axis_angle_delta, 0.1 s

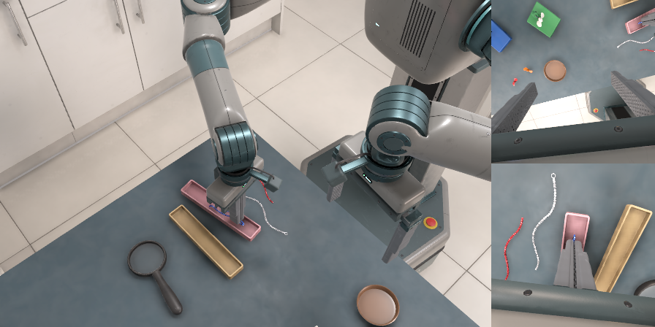R 635 84 31, 0 -1 -100, 95 30 0, 1. L 547 333 277, 0 0 -100, 0 -100 0, 128. Camera 938 575 1017, -33 -49 -81, -83 56 0

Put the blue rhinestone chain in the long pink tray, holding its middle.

right position: -0.2 0.4 -1.0; rotation: 0.77 -0.62 -0.18 0.2; gripper: 0.0
left position: 0.0 0.0 0.0; rotation: 0.52 -0.83 -0.19 0.1
